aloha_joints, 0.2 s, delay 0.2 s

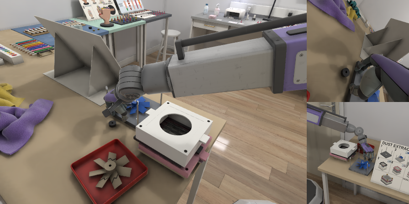R joints -18 71 170 -40 -49 48, 743 133 789, -3 -23 -97, 97 -24 3, 38, tips 15 21 122, 24 74 123, 7 74 123, -8 32 78, -18 33 70. Torso joints 695. Base. Camera 391 517 1216, 40 -71 -58, -85 -52 5
[-0.313, 1.242, 0.170, -0.695, -0.852, 0.846, 0.41, 0.015, 0.021, 0.122, 0.024, 0.074, 0.123, 0.007, 0.074, 0.123, -0.008, 0.032, 0.078, -0.018, 0.033, 0.070, 0.695, 0.000, 0.000, 0.000]

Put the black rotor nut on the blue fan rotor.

[-0.322, 1.252, 0.171, -0.674, -0.856, 0.869, 0.41, 0.015, 0.021, 0.122, 0.024, 0.074, 0.123, 0.007, 0.073, 0.123, -0.008, 0.031, 0.078, -0.018, 0.033, 0.071, 0.695, 0.000, 0.000, 0.000]
